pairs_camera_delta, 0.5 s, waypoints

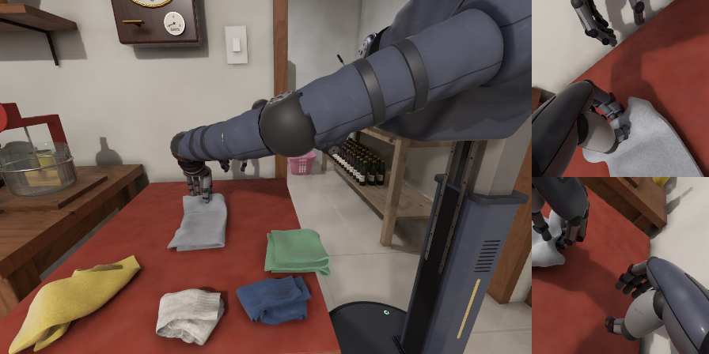R -112 -31 861, 2 94 35, -100 0 6, 42, tips 15 18 124, 21 75 125, 4 75 125, -13 76 122, -28 78 110. L -181 66 747, 2 92 39, 12 39 -91, 6, tips 15 -40 122, 21 -60 125, 4 -61 125, -13 -56 122, -28 -58 109. Base. Camera 1161, -3 -94 -35

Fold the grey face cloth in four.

R: position x=+0 y=+0 z=+0 grip=+1 thumb thumb_x=+0 thumb_y=+0 thumb_z=+0 index index_x=+0 index_y=+0 index_z=+0 middle middle_x=+0 middle_y=+0 middle_z=+0 ring ring_x=+0 ring_y=+0 ring_z=+0 little little_x=+0 little_y=+0 little_z=+0 | L: position x=+3 y=-30 z=-45 rotation rx=+10.0 ry=-0.6 rz=+0.7 grip=-6 thumb thumb_x=+2 thumb_y=-15 thumb_z=-6 index index_x=+0 index_y=+10 index_z=-4 middle middle_x=+0 middle_y=+6 middle_z=-2 ring ring_x=+0 ring_y=+1 ring_z=+0 little little_x=+0 little_y=+0 little_z=+0 | base forward=+0 left=+0 turn_left=+0.0
